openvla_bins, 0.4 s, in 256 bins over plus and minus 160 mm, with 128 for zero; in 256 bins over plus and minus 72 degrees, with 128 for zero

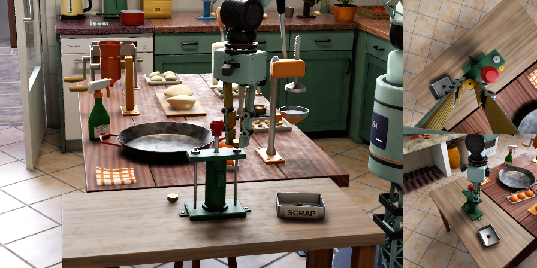R 98 9 1838, -2 95 31, -80 -20 57, 31. Camera 1562, 1 -95 -31

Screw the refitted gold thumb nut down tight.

128 129 128 127 186 147 18
